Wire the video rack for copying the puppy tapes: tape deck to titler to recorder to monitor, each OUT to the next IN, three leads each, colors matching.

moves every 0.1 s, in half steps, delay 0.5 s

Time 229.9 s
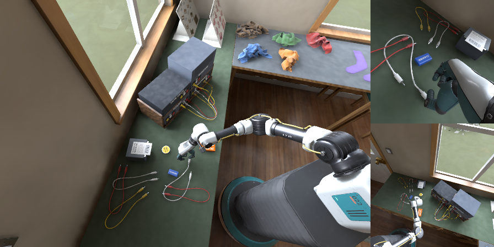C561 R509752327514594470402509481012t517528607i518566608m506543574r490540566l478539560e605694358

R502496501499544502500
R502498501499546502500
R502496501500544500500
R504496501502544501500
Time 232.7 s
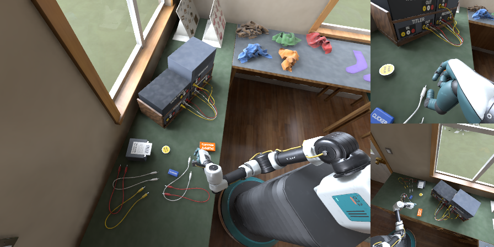C561 R519743326452587512526501597012t517528607i518566608m506543574r490540566l478539560e612718312

R503508499
hold
hold
hold
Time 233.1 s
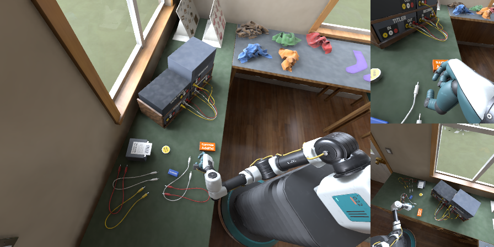C561 R524746323454586522543499590012t517528607i518566608m506543574r490540566l478539560e612718305

B504504497
B510511491
R499496496501500498500 B517519484
B524526478
B531532473
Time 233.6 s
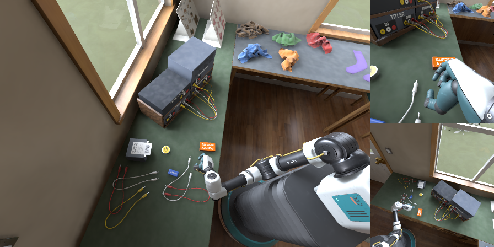C561 R524750323454586522543500590012t517528607i518566608m506543574r490540566l478539560e612718305

B538538467
B542543463
B545547460
B548549458
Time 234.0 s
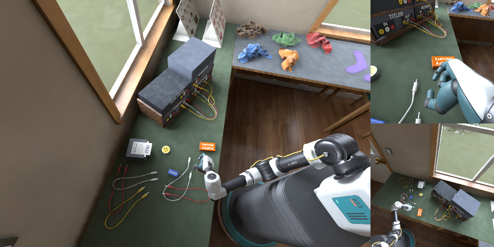C561 R524750322455586523545500589012t517528607i518566608m506543574r490540566l478539560e612718301

R502498500 B551551455
B550551456
B549550457
B547548459
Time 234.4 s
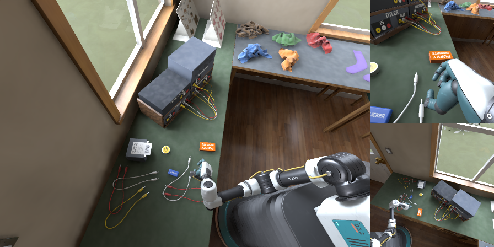C561 R522749313458587527553500585012t517528607i518566608m506543574r490540566l478539560e607718285

B545545460
B541541464
B536536469
B529530474
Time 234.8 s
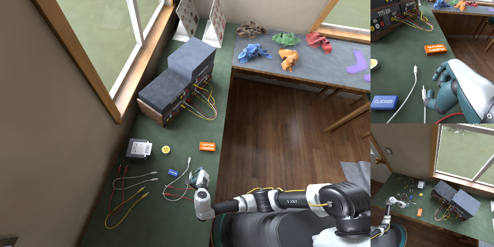C561 R518750303461587532563499578012t517528607i518566608m506543574r490540566l478539560e599718265

B521523480
B514516487
B507508494
hold
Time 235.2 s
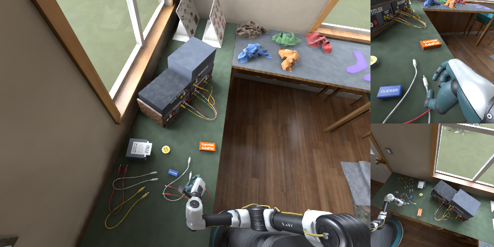C561 R513750294465587536571499570012t517528607i518566608m506543574r490540566l478539560e590718248

hold
R503498518500508500500 B500500500
R504498532500516500500
R508498554502528500500
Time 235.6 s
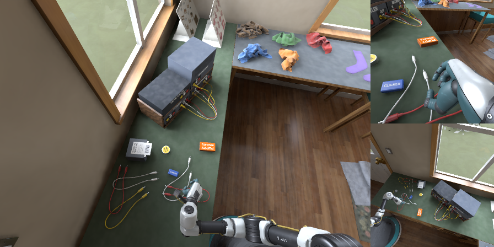C561 R510750290468587538576499565012t517528607i518566608m506543574r490540566l478539560e584718239

R511502567500534500500
R514500579500540502500
R516498579500538502500
R517494569500534500500
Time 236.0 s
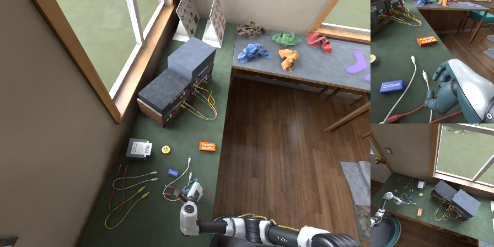C561 R511750291468587538576500564012t517528607i518566608m506543574r490540566l478539560e583718239

R516492555498528500500
R513490539498522500500
R510492527500516500500
R507494514
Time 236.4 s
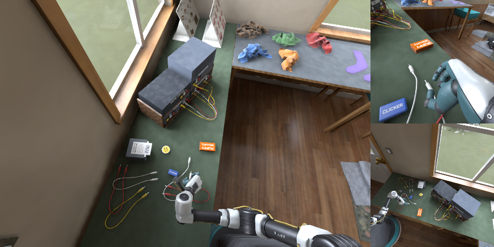C561 R512751303477586545588500547012t517528607i518566608m506543574r490540566l478539560e577714248

hold
hold
hold
hold
